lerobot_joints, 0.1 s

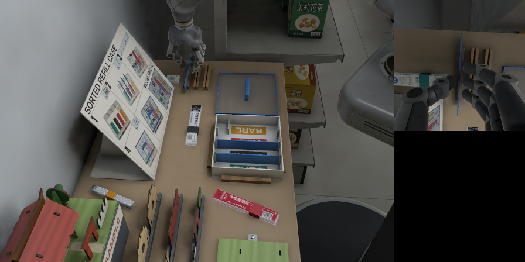R joints 18 70 43 74 133 -64 25, 754 43 71, 13 -14 -98, -81 -58 -3, 11, tips 0 -18 175, 30 16 178, 0 16 178, -30 16 178. Torso joints 852. Base. Camera -67 861 894, 49 -50 -71, -75 -66 -4
{"j1.pos": 18.1, "j2.pos": 69.8, "j3.pos": 43.4, "j4.pos": 74.3, "j5.pos": 133.1, "j6.pos": -64.3, "j7.pos": 24.5, "grip.pos": 7, "thumb_x.pos": 0.0, "thumb_y.pos": -18.2, "thumb_z.pos": 175.5, "index_x.pos": 30.3, "index_y.pos": 16.4, "index_z.pos": 178.0, "middle_x.pos": 0.0, "middle_y.pos": 16.3, "middle_z.pos": 177.9, "ring_x.pos": -30.3, "ring_y.pos": 16.2, "ring_z.pos": 177.9, "t1.pos": 851.9, "forward.pos": 0.0, "left.pos": 0.0, "turn_left.pos": 0.0}

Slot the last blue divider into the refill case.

{"j1.pos": 17.0, "j2.pos": 72.2, "j3.pos": 42.9, "j4.pos": 71.4, "j5.pos": 133.7, "j6.pos": -65.3, "j7.pos": 23.8, "grip.pos": 7, "thumb_x.pos": 0.0, "thumb_y.pos": -18.3, "thumb_z.pos": 175.4, "index_x.pos": 30.3, "index_y.pos": 16.5, "index_z.pos": 178.0, "middle_x.pos": 0.0, "middle_y.pos": 16.3, "middle_z.pos": 177.8, "ring_x.pos": -30.3, "ring_y.pos": 16.3, "ring_z.pos": 177.9, "t1.pos": 852.0, "forward.pos": 0.0, "left.pos": 0.0, "turn_left.pos": 0.0}
